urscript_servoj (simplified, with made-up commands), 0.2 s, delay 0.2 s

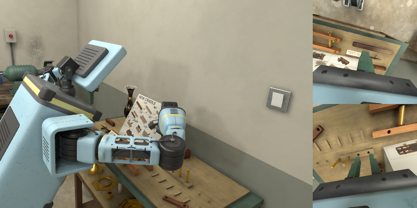R joints 119 44 -78 102 91 -100 58, 521 -221 927, 0 1 -100, 1 100 1, 26. L joints 155 69 -94 128 117 -102 62, 361 297 1039, 0 -3 -100, 0 100 -3, 0. Torso joints 352. Base. Camera -177 -1003 1487, 59 75 -30, 79 -60 7
right: servoj([2.0707, 0.7685, -1.3618, 1.7761, 1.5845, -1.7458, 1.0200])
right: rq_move(196)
left: servoj([2.6996, 1.2027, -1.6486, 2.2385, 2.0468, -1.7780, 1.0899])
left: rq_move(255)
set_torso([0.352])
set_base([0.000, 0.000, 0.0000])

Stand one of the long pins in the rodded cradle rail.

right: servoj([2.0341, 0.8845, -1.3452, 1.6546, 1.5391, -1.7361, 0.7775])
left: servoj([2.6992, 1.2027, -1.6490, 2.2382, 2.0459, -1.7780, 1.0895])
left: rq_move(254)
